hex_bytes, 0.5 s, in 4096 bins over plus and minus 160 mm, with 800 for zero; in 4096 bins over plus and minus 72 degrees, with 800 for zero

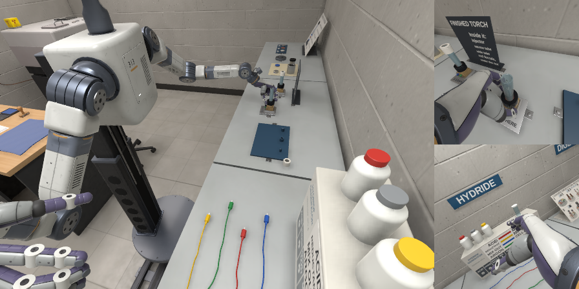R -191 240 134, 86 35 37, 46 -21 -86, 96, tips 15 -12 123, 21 106 124, 4 106 125, -13 107 122, -28 104 102. L 270 592 1064, 22 87 -45, -89 0 -45, 49, tips 15 -14 124, 24 -79 126, 7 -79 125, -10 -39 64, -22 -39 59. Base. Camera 1513, -4 65 76, 100 6 0

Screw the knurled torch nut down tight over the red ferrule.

8008008008008008000008008008008008008008008008008008008008008008008018107FEA9380638E7BA8008008008008008008008008008017F4808800800800800800800
